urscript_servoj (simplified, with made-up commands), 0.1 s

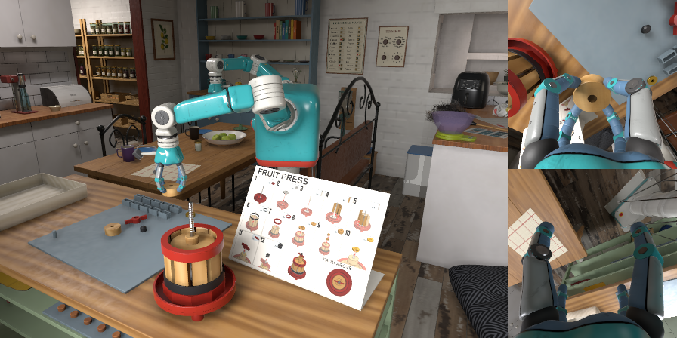R joints 103 78 -82 114 -67 90 147, 394 -281 319, 0 0 -100, 0 100 0, 126, tips 0 -73 123, 72 0 123, 0 72 123, -72 0 123. L joints 60 115 -73 101 -71 76 -20, 316 604 226, 1 0 -100, 94 -34 1, 47, tips 0 30 123, 30 0 123, 0 -30 123, -30 0 123. Torso joints 514. Base. Camera -94 1620 632, 15 -94 -31, -99 -15 0
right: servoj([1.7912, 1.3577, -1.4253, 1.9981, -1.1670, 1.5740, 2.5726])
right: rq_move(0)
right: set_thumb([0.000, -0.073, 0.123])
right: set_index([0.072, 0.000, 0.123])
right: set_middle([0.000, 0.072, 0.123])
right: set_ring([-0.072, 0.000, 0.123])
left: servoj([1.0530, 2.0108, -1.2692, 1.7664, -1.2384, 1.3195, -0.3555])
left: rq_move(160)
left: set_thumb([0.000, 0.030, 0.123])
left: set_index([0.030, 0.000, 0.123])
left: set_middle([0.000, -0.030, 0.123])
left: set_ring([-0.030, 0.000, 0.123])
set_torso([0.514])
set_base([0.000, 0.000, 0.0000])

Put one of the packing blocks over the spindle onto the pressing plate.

left: servoj([1.0654, 2.0967, -1.2969, 1.6824, -1.1805, 1.3672, -0.3862])
left: rq_move(190)
left: set_thumb([0.000, 0.015, 0.117])
left: set_index([0.009, 0.000, 0.115])
left: set_middle([0.000, -0.008, 0.114])
left: set_ring([-0.008, 0.000, 0.114])
set_base([0.000, 0.000, 0.0003])
